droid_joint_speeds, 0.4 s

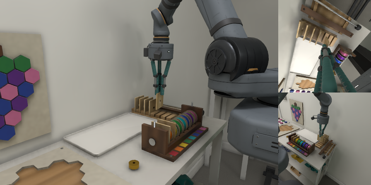R joints -46 76 25 99 -17 64 -26, 490 -72 121, 1 -1 -100, -37 -93 0, 10. Torso joints 737. Base. Camera 53 609 308, 61 -76 -23, -78 -63 0

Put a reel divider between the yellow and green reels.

[-0.20, 0.05, -0.59, 0.47, -0.04, 0.14, -1.06, 0.95, 0.000, 0.000, 0.000, 0.000]
